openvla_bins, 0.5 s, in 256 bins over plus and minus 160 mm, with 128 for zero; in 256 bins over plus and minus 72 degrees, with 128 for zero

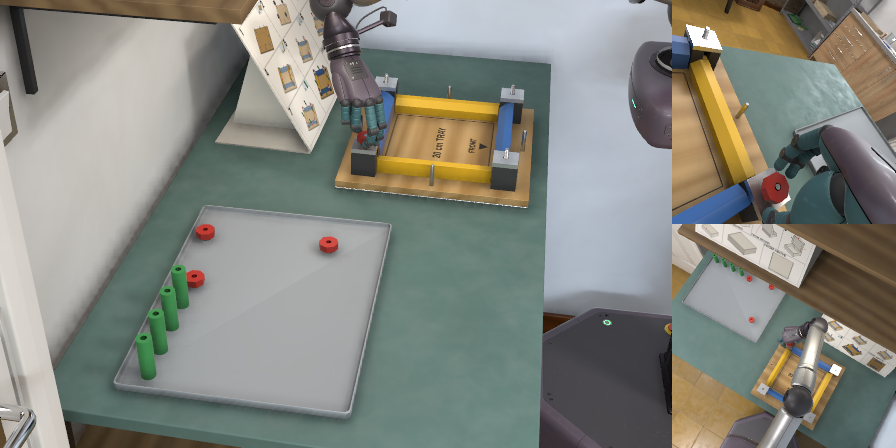R 50 -163 1745, -2 82 57, 43 52 -74, 39, tips 15 20 125, 24 74 125, 6 74 126, -10 40 66, -21 39 59. Base. Camera 1755, 0 -82 -57

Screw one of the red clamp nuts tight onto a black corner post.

128 128 128 128 118 121 103 128 128 128 128 128 128 128 128 128 128 128 128 128 128 128 128 128 128
